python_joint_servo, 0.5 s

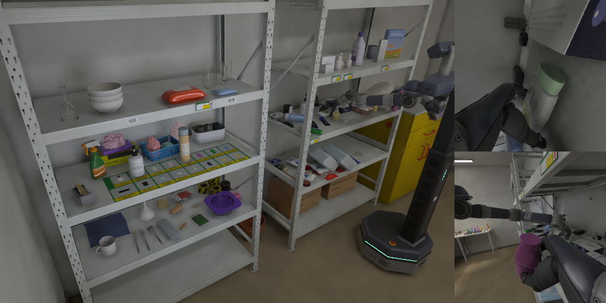R joints 65 40 -54 98 113 -100 -15, 352 -151 162, -49 63 -61, 55 76 34, 29, tips 15 25 124, 24 68 125, 6 68 125, -10 43 56, -22 42 51. L joints 11 76 -91 46 27 -69 34, 715 214 20, 4 64 -77, -100 6 0, 90, tips 15 6 125, 24 -99 126, 6 -99 126, -10 -40 66, -22 -40 59. Torso joints 748. Base. Camera -864 2219 942, 74 -48 -47, -55 -84 0
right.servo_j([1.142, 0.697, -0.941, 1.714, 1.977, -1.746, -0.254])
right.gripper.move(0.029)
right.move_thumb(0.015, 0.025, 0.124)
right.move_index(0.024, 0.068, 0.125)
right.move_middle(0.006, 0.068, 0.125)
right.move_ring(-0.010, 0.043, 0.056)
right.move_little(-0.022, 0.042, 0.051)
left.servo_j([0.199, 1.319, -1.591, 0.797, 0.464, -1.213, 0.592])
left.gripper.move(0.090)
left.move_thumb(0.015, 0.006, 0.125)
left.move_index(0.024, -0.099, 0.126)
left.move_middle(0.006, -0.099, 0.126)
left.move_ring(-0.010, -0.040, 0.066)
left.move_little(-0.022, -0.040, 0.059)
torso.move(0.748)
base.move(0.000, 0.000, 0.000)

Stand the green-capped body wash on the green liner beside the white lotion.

right.servo_j([1.142, 0.698, -0.940, 1.714, 1.978, -1.745, -0.253])
right.gripper.move(0.014)
right.move_thumb(0.019, 0.049, 0.117)
right.move_index(0.023, 0.056, 0.122)
right.move_middle(0.006, 0.057, 0.121)
right.move_ring(-0.011, 0.043, 0.056)
right.move_little(-0.021, 0.041, 0.051)
left.servo_j([0.197, 1.319, -1.591, 0.795, 0.464, -1.213, 0.592])
left.gripper.move(0.075)
left.move_thumb(0.015, -0.001, 0.125)
left.move_index(0.023, -0.092, 0.126)
left.move_middle(0.006, -0.090, 0.126)
left.move_ring(-0.010, -0.040, 0.065)
left.move_little(-0.021, -0.039, 0.059)
